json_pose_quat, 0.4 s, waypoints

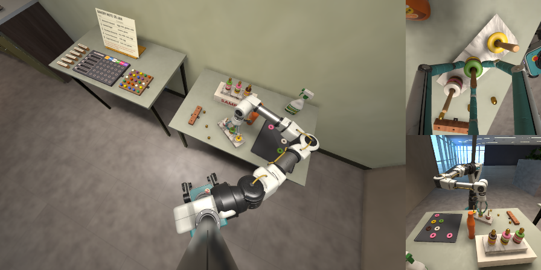R 465 -365 81, 0 0 -100, -50 87 0, 44, tips 0 -29 199, 24 14 199, -24 14 199. Base. Camera 127 -27 1040, 35 -10 -93, -29 -96 0
{"arm": {"position": [0.465, -0.365, 0.081], "rotation": [0.000, 0.257, -0.967, 0.000], "gripper": 0.044, "thumb": [0.000, -0.029, 0.199], "index": [0.024, 0.014, 0.199], "middle": [-0.024, 0.014, 0.199]}, "base": [0.000, 0.000, 0.000]}

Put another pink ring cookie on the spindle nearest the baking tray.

{"arm": {"position": [0.464, -0.365, 0.098], "gripper": 0.057, "thumb": [0.000, -0.035, 0.199], "index": [0.031, 0.017, 0.199], "middle": [-0.031, 0.017, 0.199]}}
